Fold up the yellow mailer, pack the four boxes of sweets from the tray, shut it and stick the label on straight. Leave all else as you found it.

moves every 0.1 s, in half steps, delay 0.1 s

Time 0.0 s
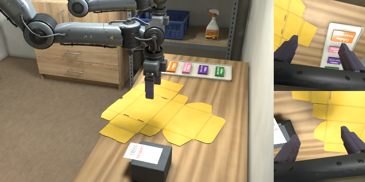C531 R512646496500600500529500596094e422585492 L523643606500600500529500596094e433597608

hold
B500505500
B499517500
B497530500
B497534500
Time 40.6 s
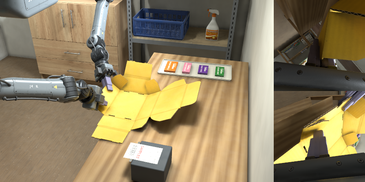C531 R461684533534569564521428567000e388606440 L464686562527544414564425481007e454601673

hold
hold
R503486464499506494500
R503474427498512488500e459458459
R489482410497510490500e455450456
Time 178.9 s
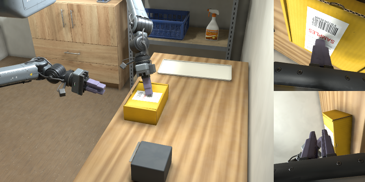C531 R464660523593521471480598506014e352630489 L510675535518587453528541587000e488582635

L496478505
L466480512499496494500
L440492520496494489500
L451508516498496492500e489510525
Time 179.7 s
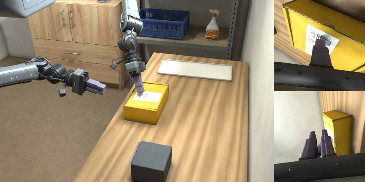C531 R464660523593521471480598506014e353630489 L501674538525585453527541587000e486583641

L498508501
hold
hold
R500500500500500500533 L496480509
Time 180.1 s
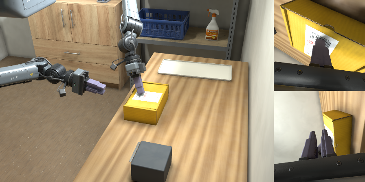C531 R464660523593521471480598506014e353630489 L501675538525584453527541587000e486584641

L491454521500500500513
L484448550500500500500e496464555
L473458579501500502524
L467462594
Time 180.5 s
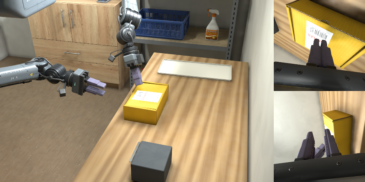C531 R464660523593521471480598506033e353630489 L499666546525585453527541587012e486579648

L466462595500500500517
L466462595
L466464595500500500511e444458593
L466464595e435454589
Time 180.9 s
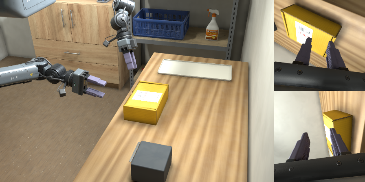C531 R464660523593521471480598506047e353630489 L491658567525585453527541587043e477572669

L469466588
L482480554
hold
L501500497
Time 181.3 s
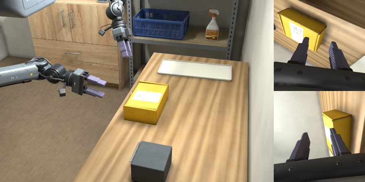C531 R464660523593521471480598506047e353630489 L486652583525585453527541587047e464563686

hold
hold
hold
hold
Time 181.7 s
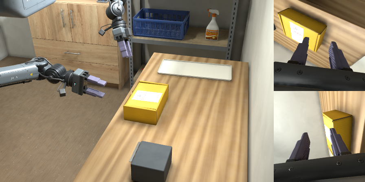C531 R464660523593521471480598506047e353630489 L486652583525585453527541587047e464563686

hold
hold
hold
hold
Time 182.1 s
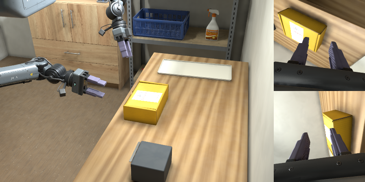C531 R464660523593521471480598506047e353630489 L486652582525585453527541587047e464563686

hold
hold
hold
hold
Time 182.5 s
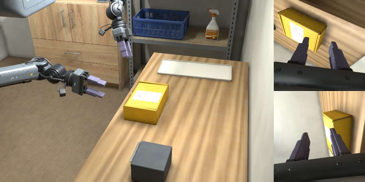C531 R464660523593521471480598506047e353630489 L486652582525585453527541587047e464563686

done
